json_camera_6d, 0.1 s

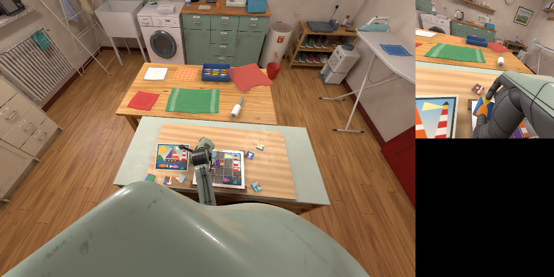R -50 72 932, -30 38 87, 52 -70 49, 24, tips 22 26 129, 22 85 131, 8 54 76, -14 51 67. Base. Head 46 55. Camera 912, 0 -57 -82
{"arm": {"position": [-0.050, 0.072, 0.932], "rotation": [-0.802, -0.598, -0.009, 0.519, -0.704, 0.485], "gripper": 0.024, "thumb": [0.022, 0.026, 0.129], "index": [0.022, 0.085, 0.131], "middle": [0.008, 0.054, 0.076], "ring": [-0.014, 0.051, 0.067]}, "base": [0.000, 0.000, 0.000], "head": [0.804, 0.968]}

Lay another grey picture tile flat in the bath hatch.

{"arm": {"position": [-0.037, 0.098, 0.916], "rotation": [-0.660, -0.744, 0.100, 0.714, -0.580, 0.392], "gripper": 0.009, "thumb": [0.023, 0.037, 0.126], "index": [0.024, 0.075, 0.127], "middle": [0.008, 0.054, 0.076], "ring": [-0.014, 0.051, 0.067]}, "base": [0.000, 0.000, 0.000], "head": [0.802, 0.968]}
